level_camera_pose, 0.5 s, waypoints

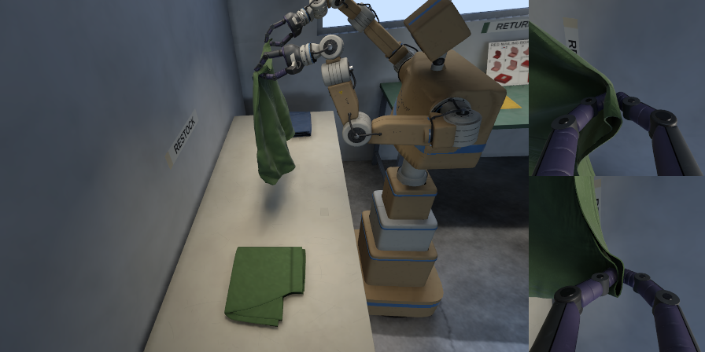R -17 314 1258, -89 41 -19, -43 -90 5, 0, tips 0 -6 147, 0 9 147. L -52 314 937, -94 25 24, -28 -95 -11, 0, tips 0 4 147, 0 -12 147. Base. Camera 1790, -7 63 77, 99 11 0
R496578565411541481457410505000t500500500i500500500 L487578484406525524472405489000t500500500i500500500 B500500500

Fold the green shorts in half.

R499585564411541481458410505000t500533477i500454466 L490585484406524524473404489000t500467476i500546466
